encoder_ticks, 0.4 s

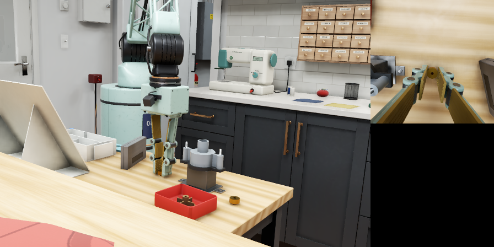R joints 40 48 106 0 27 -125, 610 -493 848, 0 0 -100, -100 8 0, 23. Torso joints 153. Camera 1314 -1351 1196, -58 79 -19, 80 60 4
2507,2589,3251,2042,2352,625,23,153

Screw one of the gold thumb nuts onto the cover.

2507,2582,3255,2043,2350,619,0,153
